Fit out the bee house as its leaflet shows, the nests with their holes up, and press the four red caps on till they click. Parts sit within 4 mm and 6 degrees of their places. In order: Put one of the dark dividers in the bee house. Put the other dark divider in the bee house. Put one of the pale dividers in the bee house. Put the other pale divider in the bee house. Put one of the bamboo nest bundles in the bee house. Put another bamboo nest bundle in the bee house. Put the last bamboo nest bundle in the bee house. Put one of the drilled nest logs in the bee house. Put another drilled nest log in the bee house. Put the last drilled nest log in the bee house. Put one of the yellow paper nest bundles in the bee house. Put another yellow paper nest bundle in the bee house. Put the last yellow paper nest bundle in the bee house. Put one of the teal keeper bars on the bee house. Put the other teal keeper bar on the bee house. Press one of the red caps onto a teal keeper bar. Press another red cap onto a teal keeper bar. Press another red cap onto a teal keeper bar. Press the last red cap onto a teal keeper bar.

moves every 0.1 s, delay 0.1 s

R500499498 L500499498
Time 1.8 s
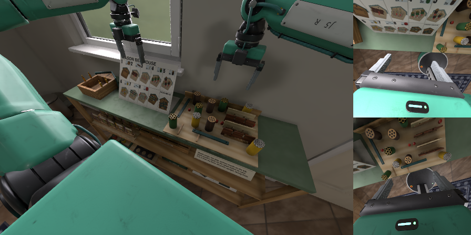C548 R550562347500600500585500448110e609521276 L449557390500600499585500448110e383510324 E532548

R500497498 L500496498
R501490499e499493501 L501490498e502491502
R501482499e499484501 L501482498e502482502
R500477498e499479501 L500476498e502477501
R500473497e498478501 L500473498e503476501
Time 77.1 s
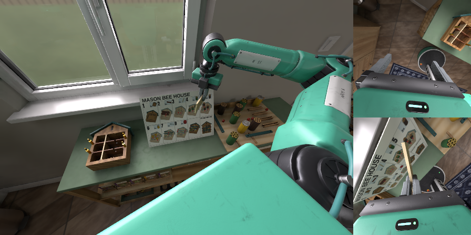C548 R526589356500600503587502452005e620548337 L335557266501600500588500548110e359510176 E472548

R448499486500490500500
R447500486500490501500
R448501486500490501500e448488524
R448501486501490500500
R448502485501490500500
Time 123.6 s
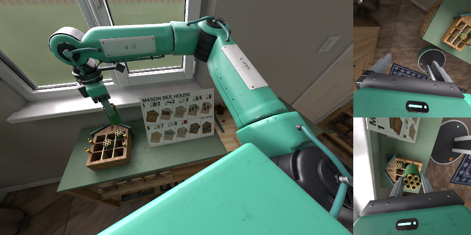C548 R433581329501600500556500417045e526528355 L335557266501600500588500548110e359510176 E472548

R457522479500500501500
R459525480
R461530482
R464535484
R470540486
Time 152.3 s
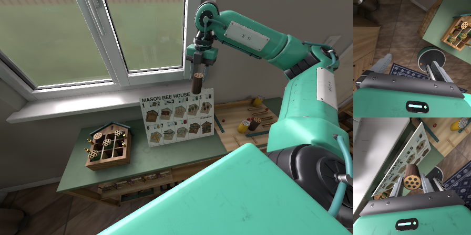C548 R521571370501600500588499453044e608544345 L335557266501600500588500548110e359510176 E472548

R450499480e460489520
R450501480e459490518
R451502480
R451503480500500501500
R451504480
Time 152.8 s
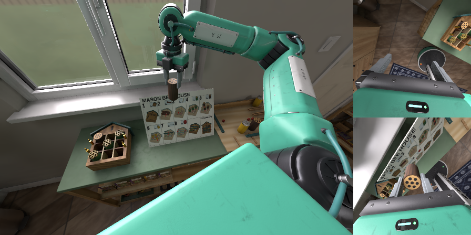C548 R493572359501600500588499453044e586538355 L335557266501600500588500548110e359510176 E472548

R452505480
R452507480e451494507
R452509481
R453511481
R454513482
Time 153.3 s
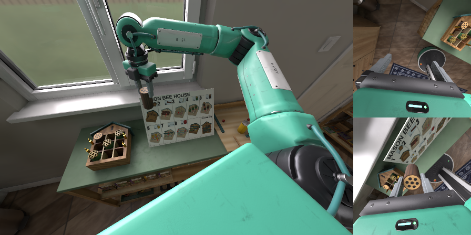C548 R465577349501600500588499453044e559535360 L335557266501600500588500548110e359510176 E472548

R454516482
R455520482
R457524483
R460528484e457511493
R463533486
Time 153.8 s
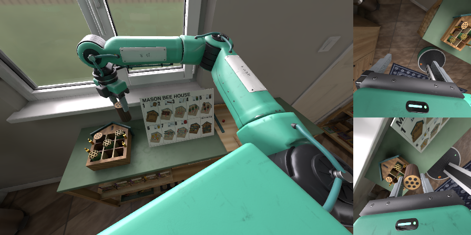C548 R440588339501600500588499453044e533538359 L335557266501600500588500548110e359510176 E472548

R468537487
R474542490
R479546492
R485548494
R491546496
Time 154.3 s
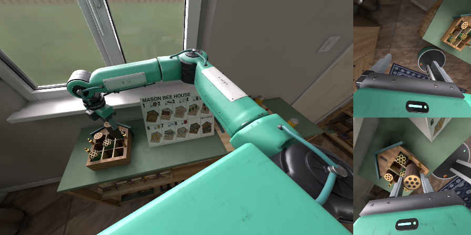C548 R423611332500600500588500453044e515549355 L336557266501600500588500548110e359510176 E472548

R496535499
R499523499
R501510499
R502502500
hold
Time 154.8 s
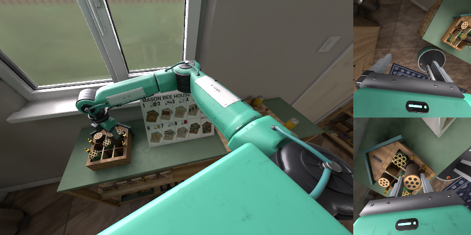C548 R421626332500600500588500453044e511558354 L336557266501600500588500548110e359510176 E472548

hold
hold
hold
R502499500
R503499500
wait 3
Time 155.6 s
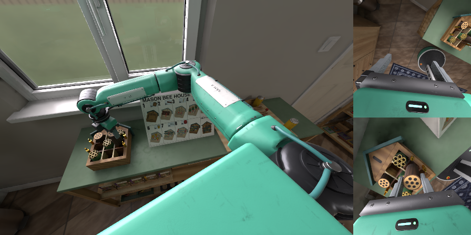C548 R421626332500600500588500453044e512558354 L336557266501600500588500548110e359510176 E472548

R501505499500500499500
R501511499
R502518499
R502523499
R501527499
